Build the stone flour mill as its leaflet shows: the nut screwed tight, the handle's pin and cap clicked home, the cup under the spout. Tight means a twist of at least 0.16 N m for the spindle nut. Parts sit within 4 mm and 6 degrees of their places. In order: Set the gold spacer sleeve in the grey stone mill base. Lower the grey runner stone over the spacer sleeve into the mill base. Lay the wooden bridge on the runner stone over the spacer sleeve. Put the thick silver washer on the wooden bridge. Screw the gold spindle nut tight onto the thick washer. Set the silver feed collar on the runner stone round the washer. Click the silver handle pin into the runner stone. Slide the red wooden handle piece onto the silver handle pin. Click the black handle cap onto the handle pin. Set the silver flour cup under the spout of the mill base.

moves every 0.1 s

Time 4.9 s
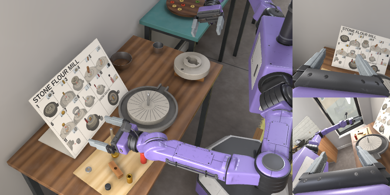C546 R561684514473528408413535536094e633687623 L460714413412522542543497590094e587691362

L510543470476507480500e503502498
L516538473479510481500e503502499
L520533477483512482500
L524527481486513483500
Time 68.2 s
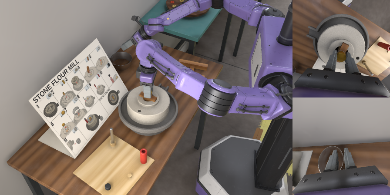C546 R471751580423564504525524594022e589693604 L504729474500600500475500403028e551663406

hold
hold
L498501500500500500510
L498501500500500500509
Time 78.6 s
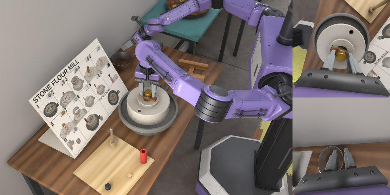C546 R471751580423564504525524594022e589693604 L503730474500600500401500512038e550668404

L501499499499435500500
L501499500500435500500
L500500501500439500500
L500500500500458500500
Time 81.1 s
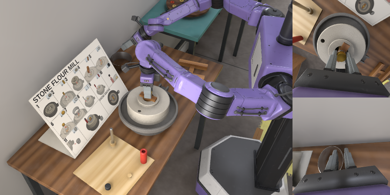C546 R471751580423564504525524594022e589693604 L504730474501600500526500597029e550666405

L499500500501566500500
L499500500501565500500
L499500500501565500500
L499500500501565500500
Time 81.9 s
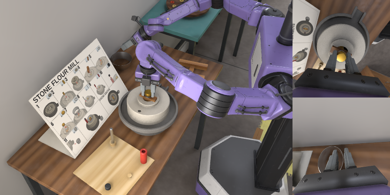C546 R471751580423564504525524594022e589693604 L503730474500600500594500467029e551664405

L499500500500565500500
L499500500500565500500
L499500500500565500500
L499500500500565500500
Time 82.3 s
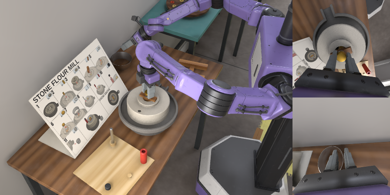C546 R471751580423564504525524594022e589693604 L503730474500600500541500409029e551664406

L499500500500565500500
L499500500500562500500
L499500500500543500500
L499500500500521500500
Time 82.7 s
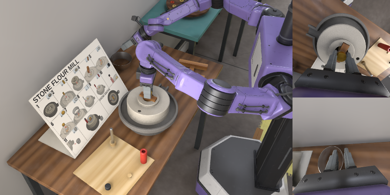C546 R471751580423564504525524594022e589693604 L503730474500600500476500403029e551663406

hold
hold
hold
L499500500500500500510
L499500500500500500509
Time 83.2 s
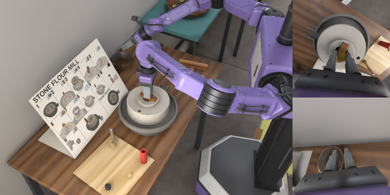C546 R471751580423564504525524594022e589693604 L503730474500600500474500404038e551663406

hold
hold
L501500500500488500500
L501500500500466500500
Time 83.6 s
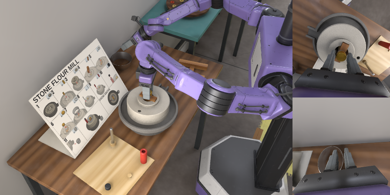C546 R471751580423564504525524594022e589693604 L503730474500600500477500403038e551663406

L500500500500447500500
L500500500500438500500
L500500500500436500500
L500500500500435500500
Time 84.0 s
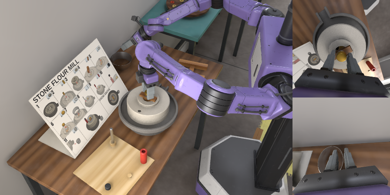C546 R471751580423564504525524594022e589693604 L503730474500600500546500411038e551664406

L500499500500435500500
L500499500500435500500
L500500500500435500500
L500500500499435500500
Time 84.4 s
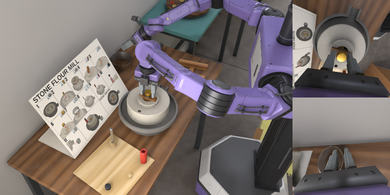C546 R471751580423564504525524594022e589693604 L503730474500600500593500464038e551664406

L500500500499435500500e498505498
L500500500499436500500
L500500499500435500500
L500500499500435501500
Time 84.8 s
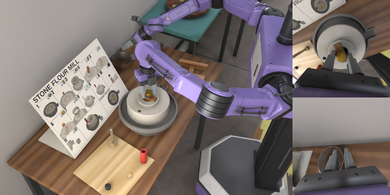C546 R471751580423564504525524594022e589692604 L503730474501600500585500552038e550666405

L501500500500435501500
L501500501499436500500
L500500500499436500500
L500500500500435500500
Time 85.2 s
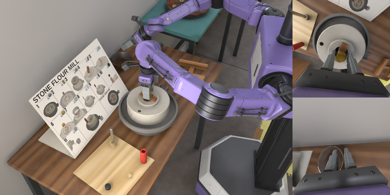C546 R471751580423564504525524594022e589692604 L503730474500600500520500598038e550666405

L500500500500435500500
L500500500500435500500
L500500500499435500500
L500500500499435500500
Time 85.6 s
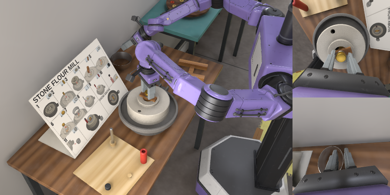C546 R471751580423564504525524594022e589692604 L503730474500600500442500581038e550667405

L500500500500436500500
L500500500500436500500
L501500499500435500500
L501499500499435500500
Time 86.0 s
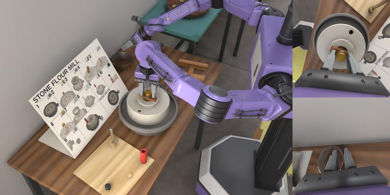C546 R471751580423564504525524594022e589692604 L503730474500600500401500513038e550668404

L500499500499435500500
L500500500500436500500
L500501500500448500500
L500500500500469500500
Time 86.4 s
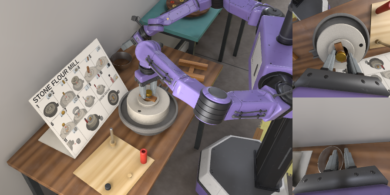C546 R471751580423564504525524594022e589692604 L503730474500600500420500440038e549670404

hold
hold
L501500500500500500462
hold
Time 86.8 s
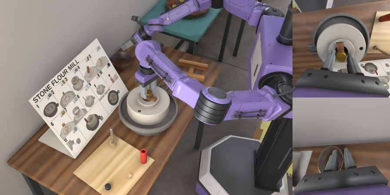C546 R471751580423564504525524594022e589692604 L503730474500600500427500431036e549670404

hold
hold
L500500499500513500500
L500500499500534500500
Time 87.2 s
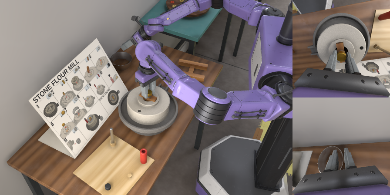C546 R471751580423564504525524594022e589692604 L503730474500600500421500438028e549670404

L500500499500553500500
L500500499500562500500
L499500499501565500500
L499500499501566500500
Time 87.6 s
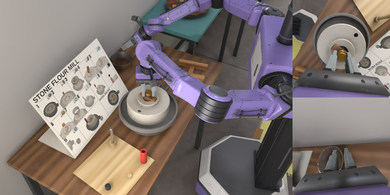C546 R471751580423564504525524594022e589692604 L504730474500600500400500509028e550668404

L499500499501566500500
L499500499500566500500
L499500499500566500500
L499500499500565500500
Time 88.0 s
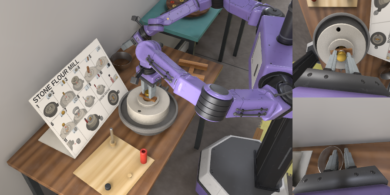C546 R471751580423564504525524594022e589692604 L504730474500600500439500580028e550667404

L499500499500565500500
L498500499500565500500
L498500500501566500500
L498500500501566500500
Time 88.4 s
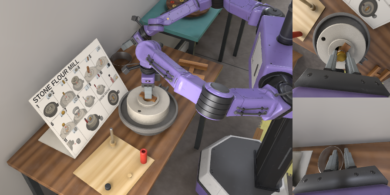C546 R471751580423564504525524594022e589692604 L504730474501600500516500599028e550666405

L498500500501566500500
L498500500501566500500
L498500500501566500500
L499500500501565500500
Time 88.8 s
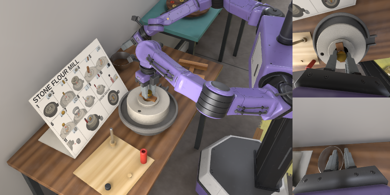C546 R471751580423564504525524594022e589692604 L504730474500600499583500555028e550665405

L499500501501565500500
L499500501501566499500
L499500501501566499500
L499500501501566499500
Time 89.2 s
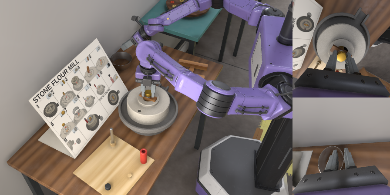C546 R471751580423564504525524594022e589692604 L503730474500600500597500477028e551664406

L499500501501565499500
L499500501500565499500
L500500501500565500500
L500500500500566500500
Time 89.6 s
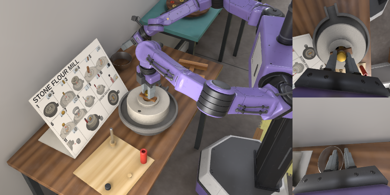C546 R471751580423564504525524594022e589692604 L503730474500600500549500413028e551664406

L500500500500566500500
L500500500500565500500
L500500500500553500500
L500500500500531500500
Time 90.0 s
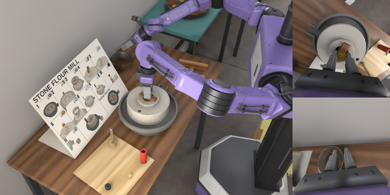C546 R471751580423564504525524594022e589692604 L503730474500600500478500403028e551663406

hold
hold
hold
L500500500500500500510
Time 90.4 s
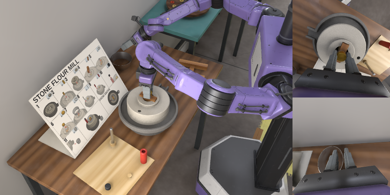C546 R471751580423564504525524594022e589692604 L503730474500600500473500404028e551663406

L500500500500500500509
hold
hold
L500500500500496500500
L500500500500477500500
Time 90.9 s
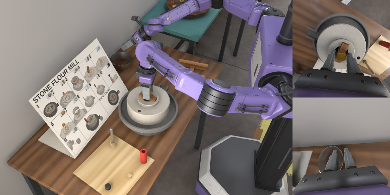C546 R471751580423564504525524594022e589692604 L503730474500600500474500403037e551663406

L500500500500456500500
L500500500500441500500
L500500500500436500500
L500500500500435500500
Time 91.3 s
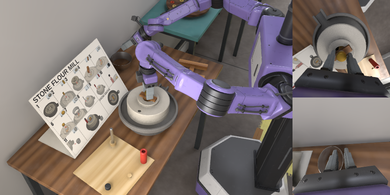C546 R471751580423564504525524594022e589692604 L503730474500600500537500407037e551664406

L500499500500435500500
L500499500500436500500
L500500500500436500500
L500500500500435500500
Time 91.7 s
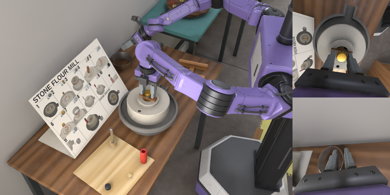C546 R471751580423564504525524594022e589692604 L503730474500600500593500463037e551664406

L500500500499435500500
L500500500499435500500
L501500500499435500500e499505498
L501500500500435500500
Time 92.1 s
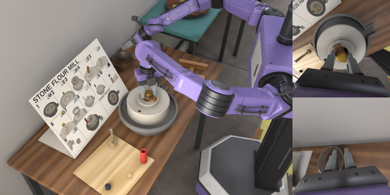C546 R471751580423564504525524594022e589692604 L503730474500600500590500543037e550665406

L500500499500435501500
L500500499500436501500
L500500500500436500500
L500500501500435500500
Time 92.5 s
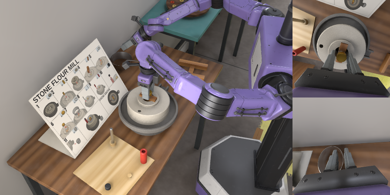C546 R471751580423564504525524594022e589692604 L503730474500600500531500595037e550666405

L500500500499435500500
L500500500499435500500
L500500500500435500500
L500500500500435500500
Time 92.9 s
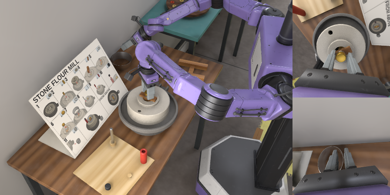C546 R471751580423564504525524594022e589692604 L503730474500600500451500587037e550667405

L501500500500435500500
L501500500500435500500
L500500500500435500500
L500500500499436500500
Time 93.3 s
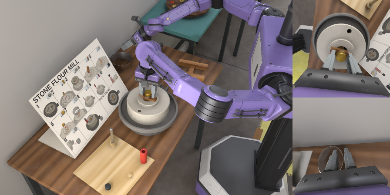C546 R471751580423564504525524594022e589692604 L503730474500600500403500523037e550668404

L500499500499436500500
L500499500500435500500
L500500500500439500500
L500500500500458500500
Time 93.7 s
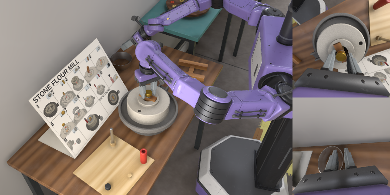C546 R471751580423564504525524594022e589692604 L503730474500600500416500446037e549669404

L500500500500480500500
hold
L501500500500499500462
hold
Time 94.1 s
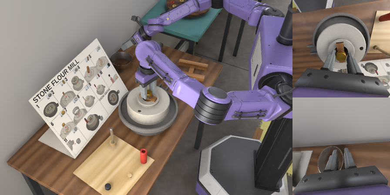C546 R471751580423564504525524594022e589692604 L503730474500600500427500432036e549670404

hold
hold
L500500499500504500500
L500500499500523500500
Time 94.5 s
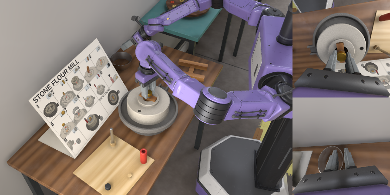C546 R471751580423564504525524594022e589692604 L503730474500600500425500434029e549670404

L500500499500545500500
L500500499500560500500
L500500499500565500500
L499500499500566500500
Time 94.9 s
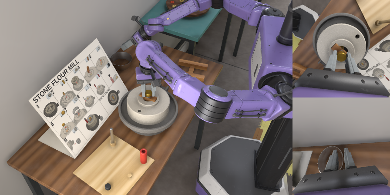C546 R471751580423564504525524594022e589692604 L503730474500600500400500501029e550668404

L499500499500566500500
L499500499500566500500
L499500499500566500500
L499500499500566500500
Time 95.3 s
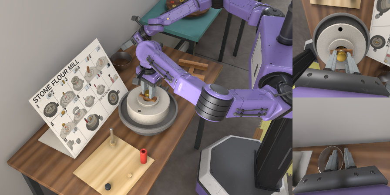C546 R471751580423564504525524594022e589692604 L504730474500600500433500574029e550667404

L499500499500566500500
L499500499500566500500
L498500500500566500500
L498500500500566500500
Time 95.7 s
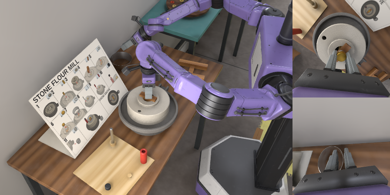C546 R471751580423564504525524594022e589692604 L504730474500600500510500600029e550666405

L498500500500566500500
L498500500501566500500
L498500500501566500500
L499500500501566500500
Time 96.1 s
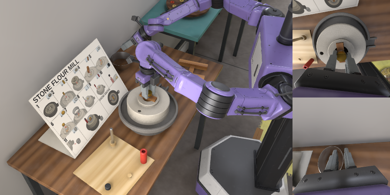C546 R471751580423564504525524594022e589692604 L504730474500600500580500560029e551665405

L499500500501566500500
L499500500501566500500
L499500501501566500500
L499500500500566500500
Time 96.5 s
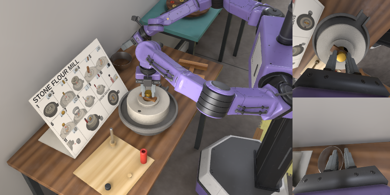C546 R471751580423564504525524594022e589692604 L503730474500600500598500482029e551664405

L499500500500563500500
L499500500500544500500
L499500500500522500500
L499500500
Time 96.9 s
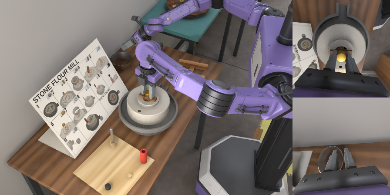C546 R471751580423564504525524594022e589692604 L503730474500600500579500438029e551664406

hold
hold
L499500500500513500500
L499500500500523500500
L500500500501521500500
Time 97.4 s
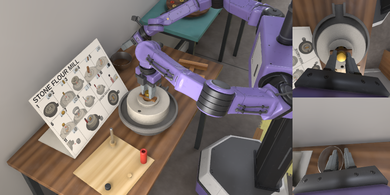C546 R471751580423564504525524594022e589692604 L503730474500600500570500428029e551664406

L500500501
hold
L500500500500501500500
hold
hold
